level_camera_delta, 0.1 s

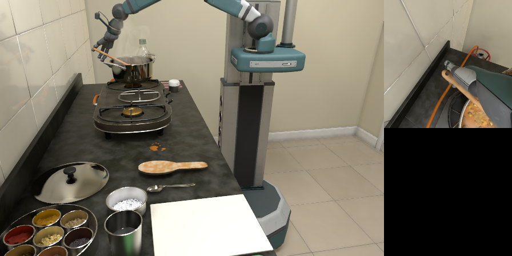R -446 294 1465, -38 74 -56, -23 51 83, 0, tips 65 95 80, 23 80 105, 5 85 111. Base. Camera 1343, 0 41 91, 100 0 0

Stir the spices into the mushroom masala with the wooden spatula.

R499500498500500501500t500500500i500500500m500500500 B500500500
